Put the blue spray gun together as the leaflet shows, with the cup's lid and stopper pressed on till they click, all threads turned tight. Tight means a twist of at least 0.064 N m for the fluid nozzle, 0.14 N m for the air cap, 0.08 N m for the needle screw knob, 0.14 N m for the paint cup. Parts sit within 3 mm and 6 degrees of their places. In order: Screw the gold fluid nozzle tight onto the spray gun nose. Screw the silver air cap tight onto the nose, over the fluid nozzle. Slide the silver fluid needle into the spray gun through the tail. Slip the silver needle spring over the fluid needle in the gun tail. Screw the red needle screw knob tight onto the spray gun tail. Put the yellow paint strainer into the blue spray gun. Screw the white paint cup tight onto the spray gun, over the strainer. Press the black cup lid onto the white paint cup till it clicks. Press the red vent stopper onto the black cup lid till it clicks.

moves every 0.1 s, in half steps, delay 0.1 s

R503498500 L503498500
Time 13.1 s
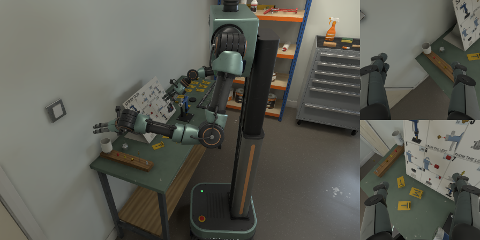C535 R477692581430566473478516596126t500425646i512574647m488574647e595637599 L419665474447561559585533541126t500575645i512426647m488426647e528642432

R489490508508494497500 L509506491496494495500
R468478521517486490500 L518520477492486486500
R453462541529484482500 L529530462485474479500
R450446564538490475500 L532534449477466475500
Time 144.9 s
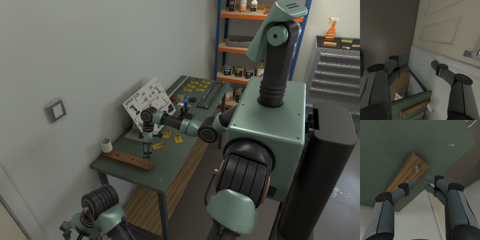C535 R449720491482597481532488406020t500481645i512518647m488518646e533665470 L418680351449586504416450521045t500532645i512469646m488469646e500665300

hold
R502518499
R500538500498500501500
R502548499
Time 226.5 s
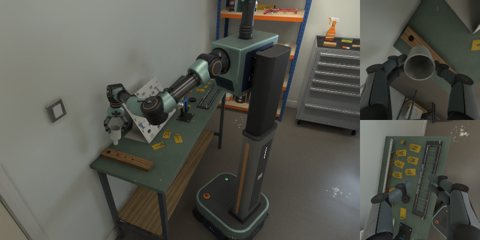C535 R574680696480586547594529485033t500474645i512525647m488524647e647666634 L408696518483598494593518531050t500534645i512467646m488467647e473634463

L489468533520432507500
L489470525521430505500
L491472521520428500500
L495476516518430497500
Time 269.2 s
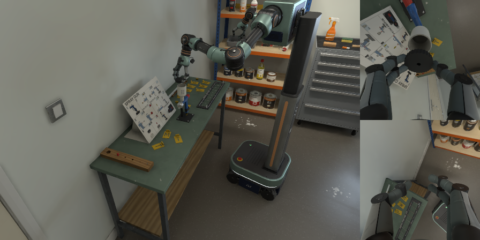C535 R625653796471586542595529505033t500474645i512525647m488524647e709639750 L498660596474595482558500419049t500532645i512465646m488467646e571613552

L516524505501500502500
L512522503
L506518501
L503514500
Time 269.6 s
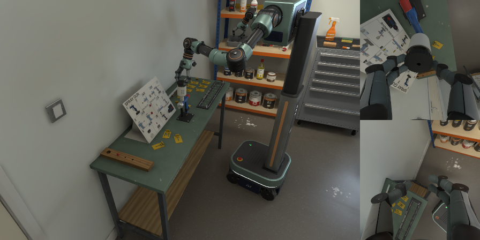C535 R625653796471586542595529505033t500474645i512525647m488524647e709639750 L501666597474595483558501419049t500532645i512465646m488467646e573616552

L503512500
L502508499
L503504498
hold
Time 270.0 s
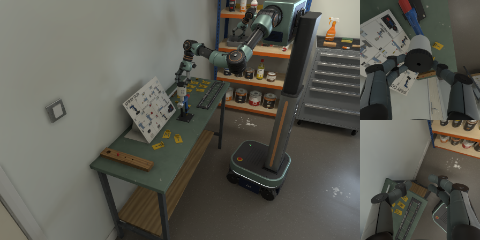C535 R625653796471586542595529505033t500474645i512525647m488524647e709639750 L501668597474595483559501419049t500532645i512465646m488467646e574619553

hold
hold
L502506499
L502514499
L502520499
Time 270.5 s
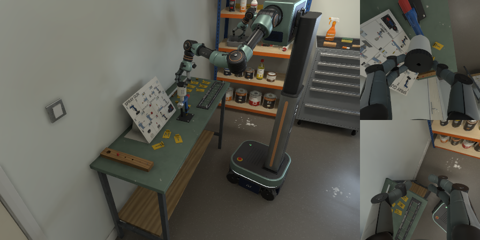C535 R625653796471586542595530505033t500474645i512525647m488524647e709639749 L501668597473595483558502419048t500532645i512465646m488467646e574619553

L502526499
L502532499
L503534498
L503534498
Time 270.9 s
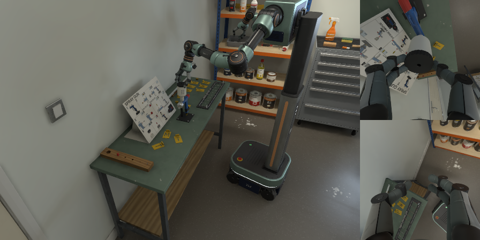C535 R626653796471586541595530505033t500474645i512525647m488524647e709639749 L501669597472594482558502419048t500532645i512466646m488468646e575620554

hold
L503522498
L503508498
L503496498
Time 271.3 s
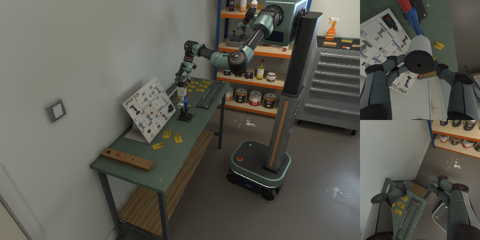C535 R626653796471586542595530505033t500474645i512525647m488524647e709639749 L501669597472594483558502419048t500532645i512466646m488468646e575620554

L503488498
L503486498
hold
hold
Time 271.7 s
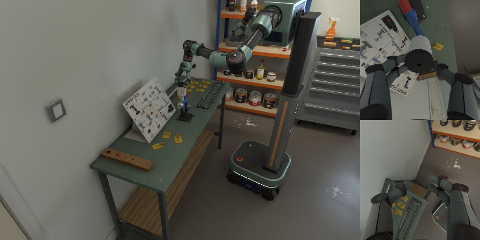C535 R624653796472586542596529505033t500474645i512525647m488524647e709639750 L501669597474595483558501419049t500532645i512466646m488468646e574618553

hold
L503494500t500479494i500516497m500516497
L502498499500502500500t500493498i500505499m500505499
Lt500501500i500499500m500499500
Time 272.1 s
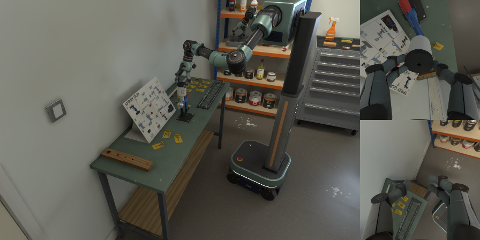C535 R625653796471586542595529505033t500474645i512525647m488524647e709639750 L501669597474595483558501419049t500532645i512466646m488467646e574618553

Lt500502500i500498500m500498500
Lt500503500i500497500m500497500
L503496500t500504500i500496500m500496500
L504478499t500507500i500495500m500495500
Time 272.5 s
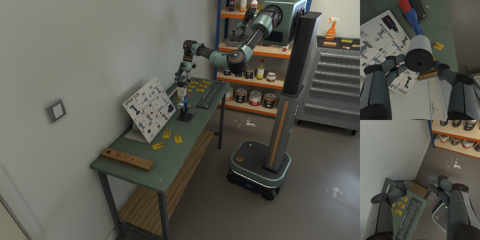C535 R625653796471586542595529505033t500474645i512525647m488524647e709639750 L500668597474595483558501418055t500535645i512463646m488465646e574618553

L502458499501496502500t500496500i500504500m500504500
L495450496506488501500t500488500i500512500m500512500
L488454494510480497500t500488500
L479458488515468494500t500488500i500512500m500512500
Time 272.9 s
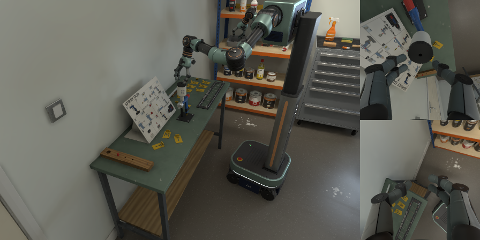C535 R625653796471586542595529505033t500474645i512525647m488524647e709639749 L500661597474595484562504422046t500531646i512467646m488469646e572614551

L472464486520460493500t500495500i500510500m500504500
L478472486519464491500t500495500i500505500m500504500
L486478491514474492500i500505500m500504500
L496488495508486497500t500494498i500503499m500504499
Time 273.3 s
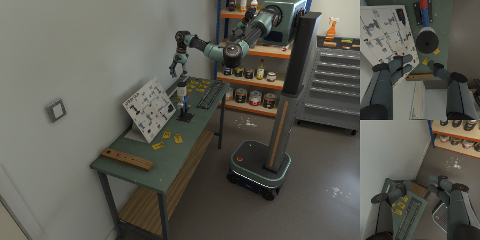C535 R625653796471586542595529505033t500474645i512525647m488524647e709639750 L494654594483598491580508440029t500523645i512477646m488476646e568611553

Lt500499500i500502500m500502500
Lt500494498i500504499m500504499
Lt500488496i500510498m500509498
Lt500499500i500501500m500501500
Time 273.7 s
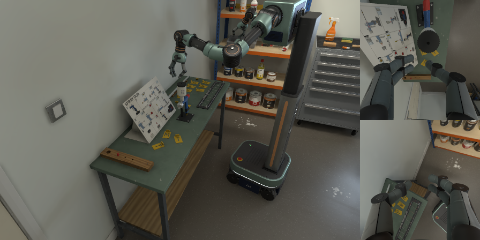C535 R625653796471586542595529505033t500474645i512525647m488524647e709639750 L494653594484599493582509444021t500518644i512481646m488481646e567610554

Lt500506502i500497501m500497501 B500504499
Lm500495502 B499510498
B498518497
B497525495
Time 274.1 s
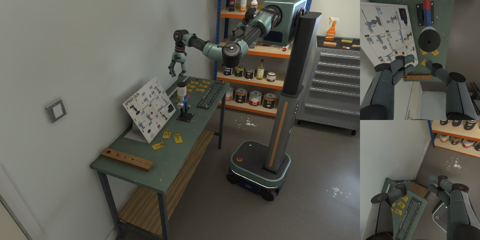C535 R625653795471586541595530504033t500474645i512525647m488524647e708639748 L493653594484598492582509443023t500521645i512480646m488480646e566610553

B497533494
B497540493
B496545492
B495551490
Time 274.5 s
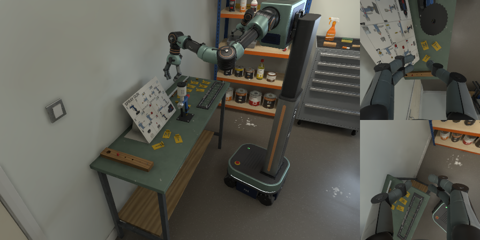C535 R620653782472586542595530503033t500474645i512525647m488524647e704639736 L484653584484598493581509442025t500522645i512480646m488480647e558610543

B495556489
L502498496 B495562488
B494566487
B494569487
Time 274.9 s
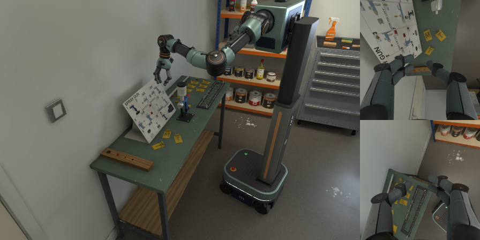C535 R612653764473586543596530499033t500474645i512525647m488524647e694639716 L470653570484598493579509439025t500522645i512480646m488480647e543610527

B494572487
B494573487
B493575486
B494574485
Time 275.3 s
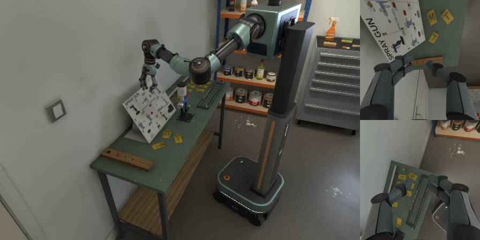C535 R600653740475586544595529496033t500474645i512525647m488524647e681639689 L451653551484598494577509436025t500522645i512480646m488480647e523610507

B494574486
B494573486
B494570487
B494568487
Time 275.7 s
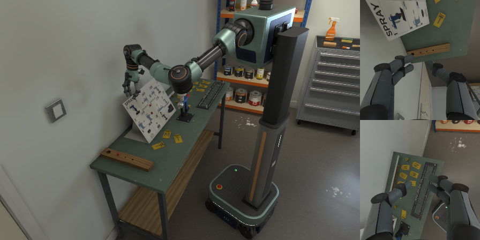C535 R588653716477586545595529492033t500474645i512525647m488524647e667639662 L431654534484599495574509433025t500522645i512480646m488480647e501610486

B494566488
B494562488
B495557489
B496551490
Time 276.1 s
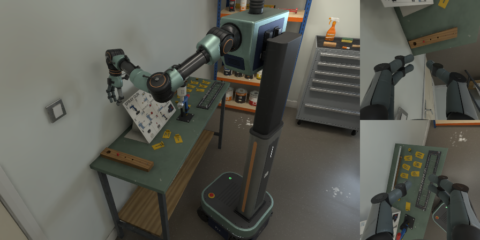C535 R576653696479586546595529488033t500474645i512525647m488524647e653639639 L413654519483599495571509431025t500522645i512480646m488480647e481610469

B496546491
B496539492
B497533494
B498526495
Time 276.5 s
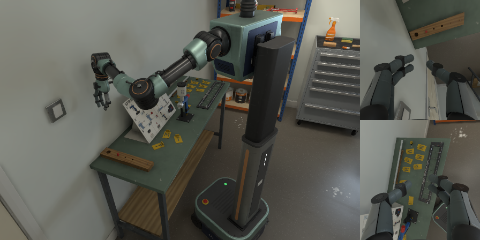C535 R568653682480586547595529486033t500474645i512525647m488524647e643639622 L400654510483599496570509429025t500522645i512480646m488480647e466610457

B498518497
B499511498
hold
hold
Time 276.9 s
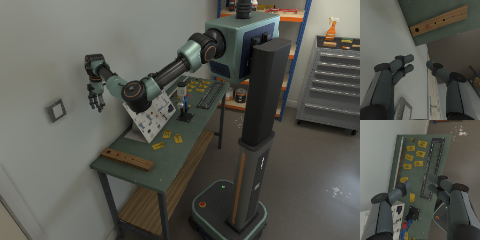C535 R565653677481586547594529485033t500474645i512525647m488524647e638639615 L395654506483599496569509428025t500522645i512480646m488480647e460610452

hold
hold
hold
hold
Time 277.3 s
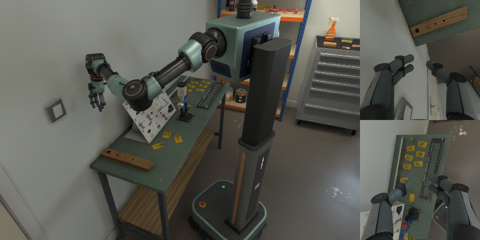C535 R565653678480586546594529485033t500474645i512525647m488524647e638639615 L396653507483598496569509428025t500522645i512480646m488480647e460610452

L499526498503496500500
L498556504504492502500
L503586508505490506500
L508602511505490511500
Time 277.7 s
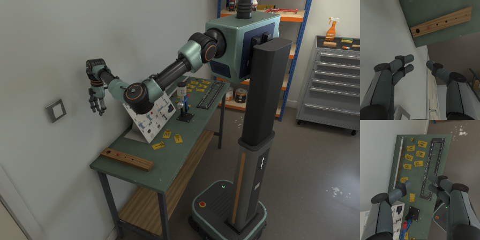C535 R565653677480586547594529485033t500474645i512525647m488524647e638639615 L395661507483598497572511431025t500522645i512480646m488480647e461613453

L515616511507490510500
L517616510508490504500
L521618505506486495500
L523616501505484486500
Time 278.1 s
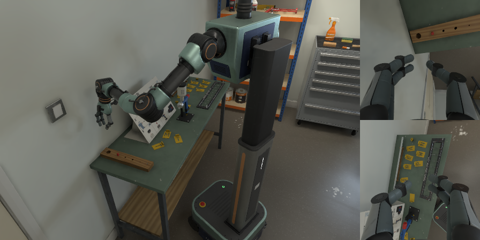C535 R565653677480586547594529485033t500474645i512525647m488524647e638639615 L398686510479598500576517437025t500522645i512480646m488480647e468625455

L527614500504482478500
L530608500502484472500
L528594502501488477500
L523578501499492486500
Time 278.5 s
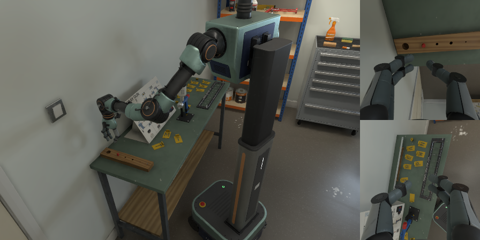C535 R565653678480586547594529485033t500474645i512525647m488524647e638639615 L403710510496600500585504447025t500522645i512480646m488480647e473636467

L513560501500496493500
L504544499
L502524499
hold
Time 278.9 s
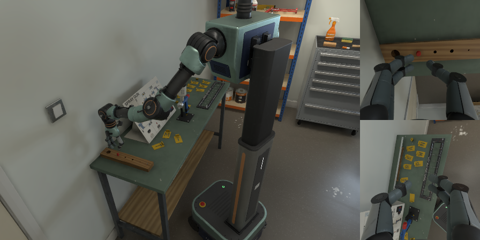C535 R565653678480586547594529485033t500474645i512525647m488524647e638639615 L406722510501600500586499450025t500522645i512480646m488480647e473640476

hold
hold
hold
L502518499
L501538502
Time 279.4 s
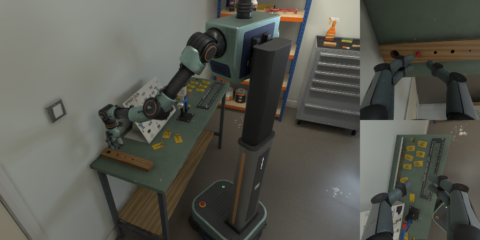C535 R565653678480586547594529485033t500474645i512525647m488524647e638639615 L406723510500600500586500450025t500522645i512480646m488480647e473640476

L502546503
L501540502
L502532499
L502524499
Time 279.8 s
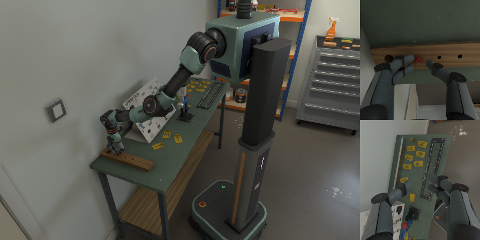C535 R565653678480586547594529485033t500474645i512525647m488524647e638639615 L406732511501600500586499450025t500522645i512480646m488480647e473640483

L503512498
hold
hold
Lt500496500i500504500m500504500
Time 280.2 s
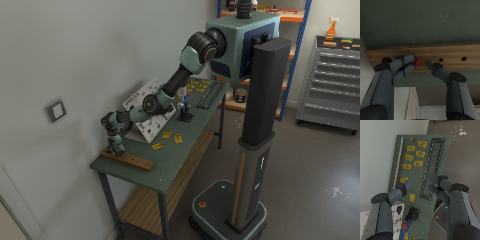C535 R565653678480586547594529485033t500474645i512525647m488524647e638639615 L406735511500600500586500450025t500522645i512480646m488480647e472640486

Lt500495500m500505500
Li500505500
Lt500495500i500505500m500505500
Lt500495500i500505500m500505500
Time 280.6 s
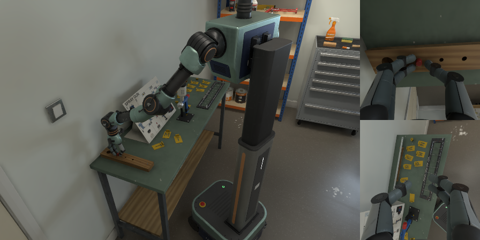C535 R565653678480586547594529485033t500474645i512525647m488524647e638639615 L406735511500600500586500450016t500517645i512484646m488484646e472640485

Li500505500m500505500
Lt500495500i500505500m500505500
Lt500495500i500505500m500505500
Lt500501500i500501500m500505500
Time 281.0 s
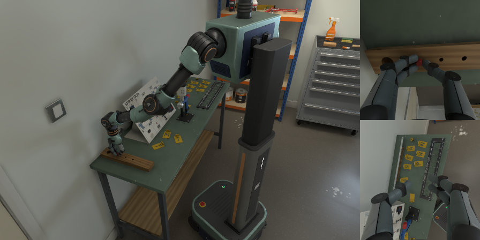C535 R565653678480586547594529485033t500474645i512525647m488524647e638639615 L406735511500600500586500450007t500512646i512488647m488489647e472640485

Lt500501500i500500499m500505500
Lt500498499i500502499m500501499
Lt500493498i500504499m500501499
Lt500490497i500507498m500504498
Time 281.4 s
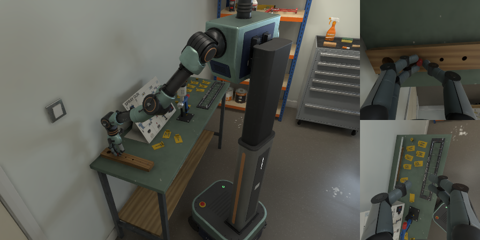C535 R565653678480586547594529485033t500474645i512525647m488524647e638639615 L406735511500600500586500450005t500513646i512489646m488492647e472640485

Lt500490496i500508497m500507497
hold
Li500509497
Lm500505498
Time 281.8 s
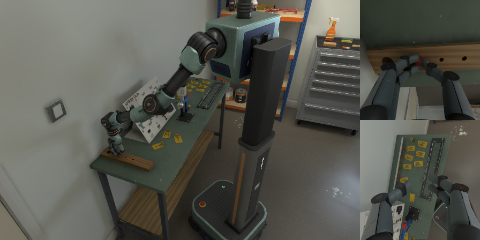C535 R565653678480586547594529485033t500474645i512525647m488524647e638639615 L406735511500600500586500450002t500510645i512489647m488493646e472640485

Lm500504498
hold
L502498499
L502486499
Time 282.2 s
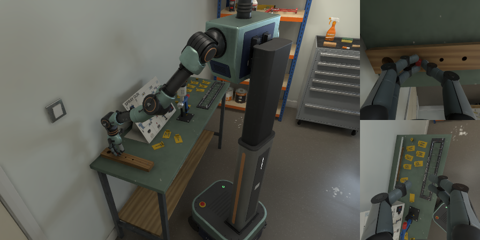C535 R565653678480586547594529485033t500474645i512525647m488524647e638639615 L406735511500600500586500450001t500510645i512490647m488494646e472640485

L502474499500498503500
L500466500
L501464504501500504500
L494468519504504519500
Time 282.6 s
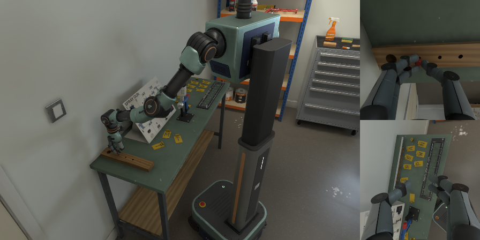C535 R565653678480586547594529485033t500474645i512525647m488524647e638639615 L405730511499600500587501450001t500510645i512489647m488494645e474641482

L491476536506506535500
L493476547509508546500
L496472552511508549500
L501472546512506541500i500510496m500503499
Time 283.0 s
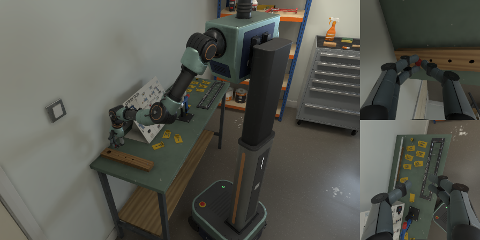C535 R565653678480586547594529485033t500474645i512525647m488524647e638639615 L403724519474596505581525447001t500510645i512489647m488494645e481644474

L504478536510506530500
L501488519506504515500
hold
hold
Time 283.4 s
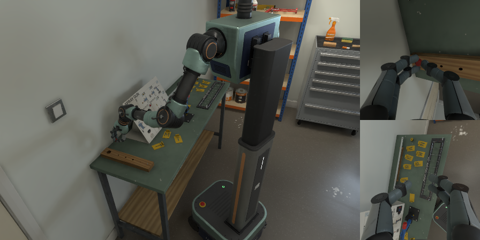C535 R565653678480586547594529485033t500474645i512525647m488524647e638639615 L403721526457589512573542446002t500510645i512489647m488493646e488648470

hold
L503498498
hold
B499498500
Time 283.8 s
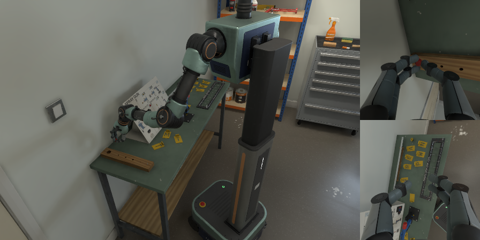C535 R565653678480586547594529485033t500474645i512525647m488524647e638639615 L403721526457590512573542446002t500510645i512489647m488493646e488648470

B495492500
B489484500
B483476500
L510490500 B478468500
